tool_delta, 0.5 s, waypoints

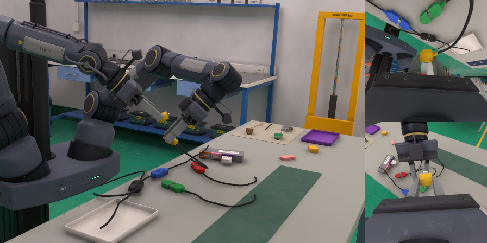R -57 259 1156, 77 64 8, 11 0 -99, 33. L -23 325 1180, -66 75 -6, 10 0 -99, 33. Camera 480, 1 23 97, 100 -4 0

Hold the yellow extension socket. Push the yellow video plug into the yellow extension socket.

R524483505513517492467 L491503511487472489467
